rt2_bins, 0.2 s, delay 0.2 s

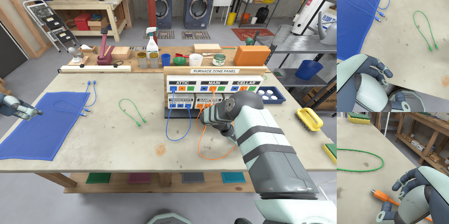R 452 -435 22, 26 -48 -84, -88 -48 1, 14, tips 14 21 90, 14 58 91, 5 37 61, -9 34 55. L 461 330 351, -20 -80 -57, -58 -38 72, 19, tips 14 -17 90, 14 -62 91, 5 -36 63, -8 -34 56. Base. Head -8 49. Camera 133 -11 676, 65 -10 -75, -15 -99 0

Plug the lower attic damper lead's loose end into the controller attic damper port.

0 127 126 126 128 128 128 205 128 128 128 128 128 128 128 128 128 128 128 128 128 128 128 128 128 128 194 128 128 128 128 128 128 128 128 128 128 128 128 128 128 128 128 128
